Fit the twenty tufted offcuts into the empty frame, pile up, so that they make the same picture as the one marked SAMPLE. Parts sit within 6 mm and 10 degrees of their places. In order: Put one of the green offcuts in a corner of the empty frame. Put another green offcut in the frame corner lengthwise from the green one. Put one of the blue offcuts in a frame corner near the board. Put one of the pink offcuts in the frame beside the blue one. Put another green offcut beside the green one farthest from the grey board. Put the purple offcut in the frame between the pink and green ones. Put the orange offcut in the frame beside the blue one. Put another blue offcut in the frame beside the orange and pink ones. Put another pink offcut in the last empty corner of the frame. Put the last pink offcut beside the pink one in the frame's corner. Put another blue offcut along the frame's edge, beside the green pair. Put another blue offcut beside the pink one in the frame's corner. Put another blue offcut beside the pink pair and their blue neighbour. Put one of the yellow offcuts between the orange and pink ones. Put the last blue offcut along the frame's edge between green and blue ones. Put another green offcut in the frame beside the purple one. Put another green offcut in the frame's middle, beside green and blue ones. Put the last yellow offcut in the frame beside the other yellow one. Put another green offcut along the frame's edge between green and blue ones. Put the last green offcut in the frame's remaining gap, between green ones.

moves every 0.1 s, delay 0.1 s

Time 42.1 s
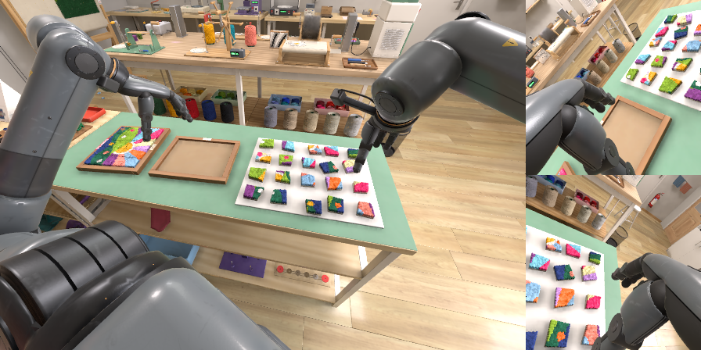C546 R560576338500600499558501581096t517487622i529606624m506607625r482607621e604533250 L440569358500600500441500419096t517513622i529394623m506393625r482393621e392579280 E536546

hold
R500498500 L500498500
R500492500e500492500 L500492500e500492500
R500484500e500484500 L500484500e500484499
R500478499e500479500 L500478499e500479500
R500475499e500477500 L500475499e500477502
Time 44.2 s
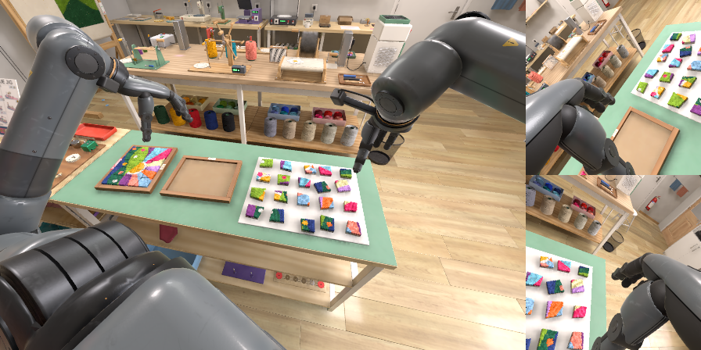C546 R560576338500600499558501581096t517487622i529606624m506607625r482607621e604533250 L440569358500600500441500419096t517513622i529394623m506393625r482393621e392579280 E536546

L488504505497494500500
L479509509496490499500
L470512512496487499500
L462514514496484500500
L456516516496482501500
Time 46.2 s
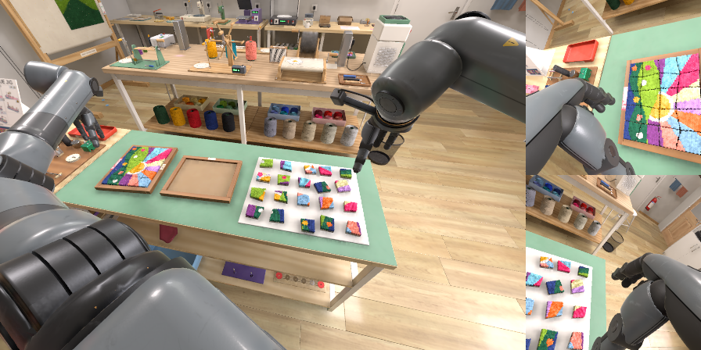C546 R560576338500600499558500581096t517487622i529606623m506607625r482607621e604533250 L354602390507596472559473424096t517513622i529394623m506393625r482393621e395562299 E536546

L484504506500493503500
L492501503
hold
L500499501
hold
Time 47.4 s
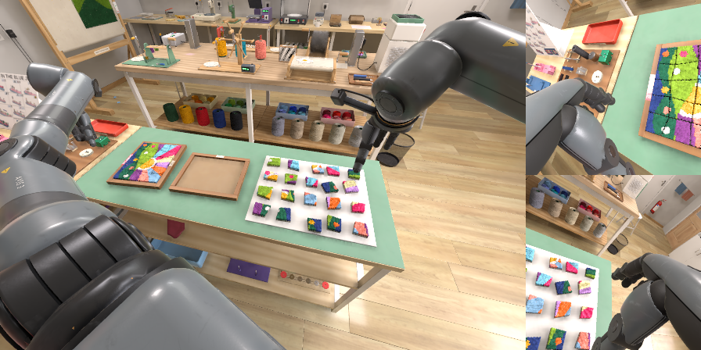C546 R560576338500600499558501581096t517487622i529606623m506607625r482607621e603533249 L348604393506596472566475429096t517513622i529394623m506393625r482393621e400559307 E536546

R497498498 L497500497 B466498566
L499499497500499500500 B464498570
R501500499 L501498499 B463497570
B464498569
B467498563
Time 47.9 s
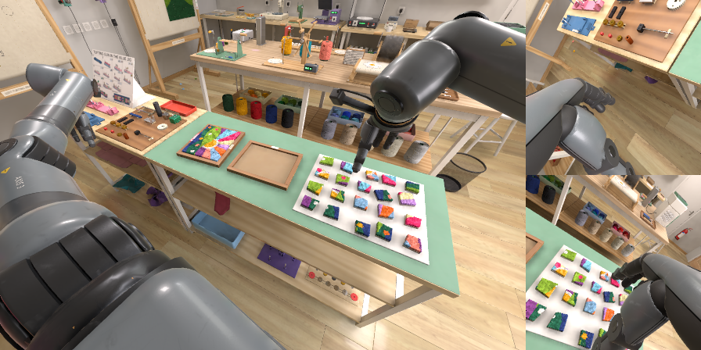C546 R560576338500600499558501581096t517487622i529606623m506607625r482607621e604533250 L348604392507596472567475430096t517513622i529394623m506393625r482393621e401559308 E536546

B471498554
B477499544
L503499501 B484499530
R504501501 L505499503 B491499515
R505501501 L506499504 B497499508
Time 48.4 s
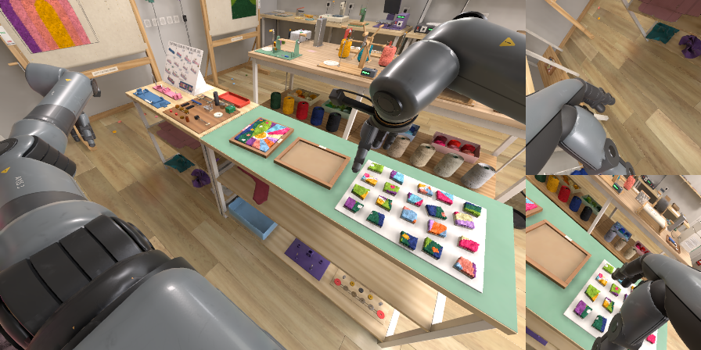C545 R560575339501600499558500581096t517487622i529606623m506607625r482607621e605533251 L348604393507596472566475430096t517513622i529394623m506393625r482393621e402559309 E536546

B502500516
L500500500 B504500535
R498500501 B505500554
L495502498 B505500562
B505500560
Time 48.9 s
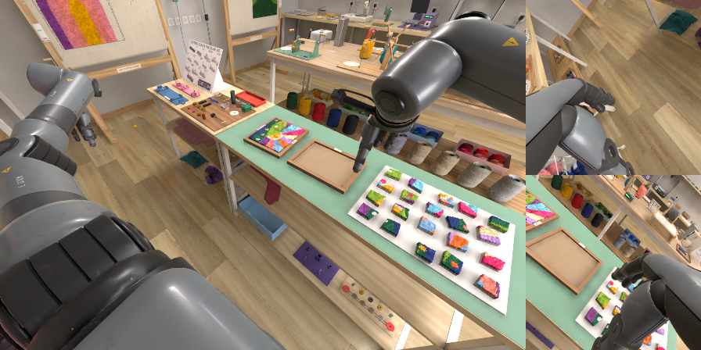C546 R560576338500600499558501581096t517487622i529606623m506607625r482607621e603533250 L347603393506596472567475430096t517513622i529394623m506393625r482393621e400559308 E536546

B505500549
B504500532
R504501499 L504497500 B502500512
R503501498 L504498501 B500500501
R502500498 B500500499
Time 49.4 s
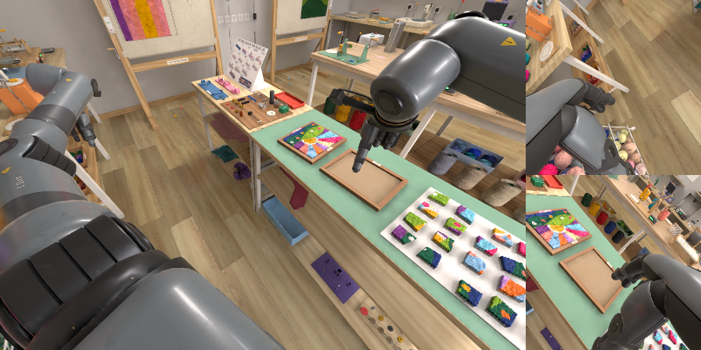C546 R560576338500600499558501581096t517487622i529606623m506607625r482607621e604533250 L348604392507596472567475430096t517513622i529394623m506393625r482393621e401559308 E536546

R500499499 B500500502
B500500506
B501500509
B501500511
B501500511
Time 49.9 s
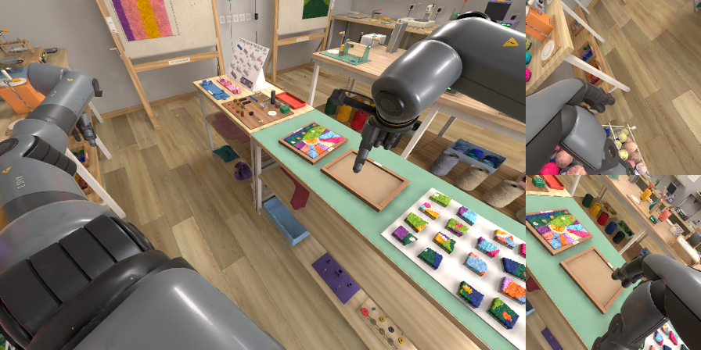C545 R560576338500600499558501581096t517487622i529606623m506607625r482607621e604533250 L348604393507596472567475430096t517513622i529394623m506393625r482393621e401559308 E536546

B501500512
B502500513
L500500500 B502500515
B501500515
B501500516
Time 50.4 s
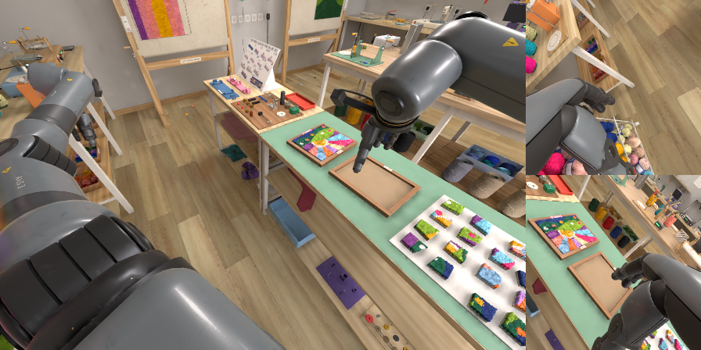C545 R560576338500600499558500581096t517487622i529606623m506607625r482607621e604533250 L348604393507596472567475430096t517513622i529394623m506393625r482393621e401559308 E536546

B502500516
B502500517
B501500517
B501500517
B502500517
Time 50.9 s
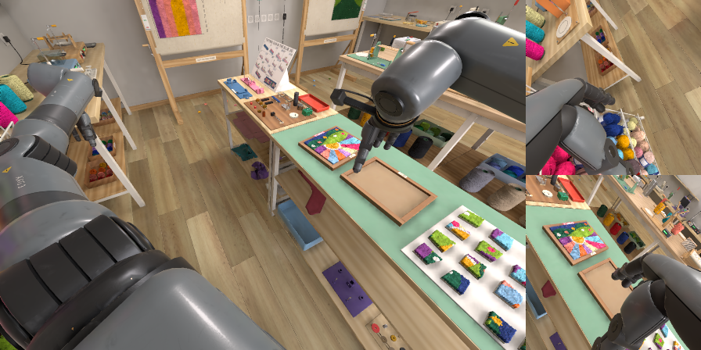C546 R560576338500600499558501581096t517487622i529606623m506607625r482607621e604533250 L348604393507596472567475430096t517513622i529394623m506393625r482393621e401559308 E536546

B502500517
B502500517
B502500516
B501500515
B501500515
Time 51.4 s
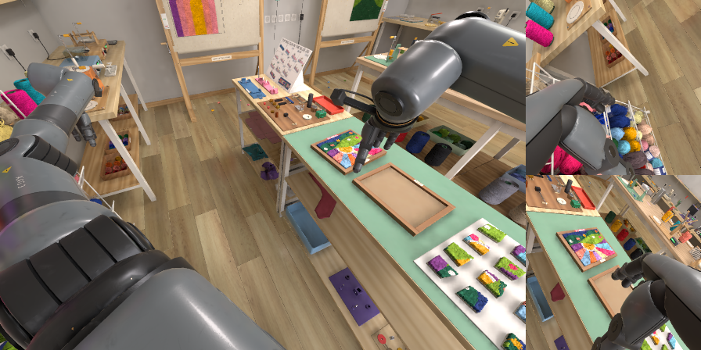C546 R560576338500600499558501581096t517487622i529606623m506607625r482607621e604533250 L348604393507596472567475430096t517513622i529394623m506393625r482393621e401559308 E536546

B501500514
B501500513
B501500511
B501500510
B501500508
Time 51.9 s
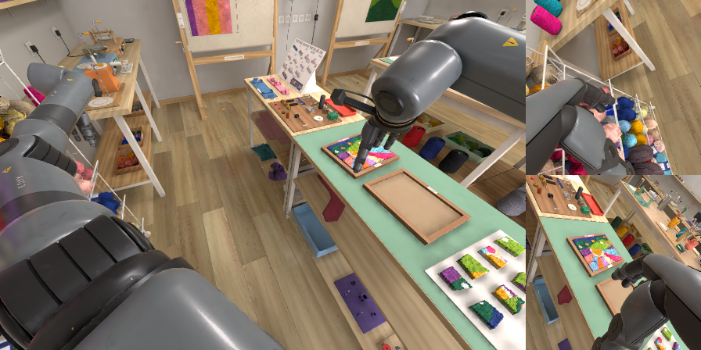C546 R560576338500600499558500581096t517487622i529606623m506607625r482607621e604533250 L348604393507596472567475430096t517513622i529394623m506393625r482393621e401559308 E536546

B501500507
B501500506
B501500504
B500500502
hold
